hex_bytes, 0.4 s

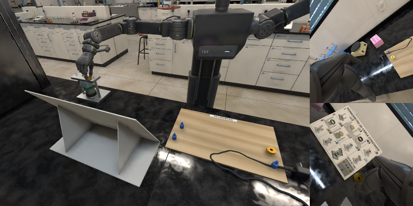R -338 339 677, -15 96 -22, -10 -23 -97, 15, tips 13 19 105, 13 54 106, 5 38 53, -9 36 47, -18 35 43. L 578 185 492, 0 100 0, 10 0 99, 81, tips 13 10 103, 18 -89 104, 3 -90 105, -11 -90 102, -24 -88 86. Base. Camera 1424, -3 60 80, 100 5 0

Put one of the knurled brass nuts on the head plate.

3AD4FF7339FB90B811FF58008008008008008008008008008008008008008008008058017FF800800800000800800800800800800800800800800800800800800800800800800
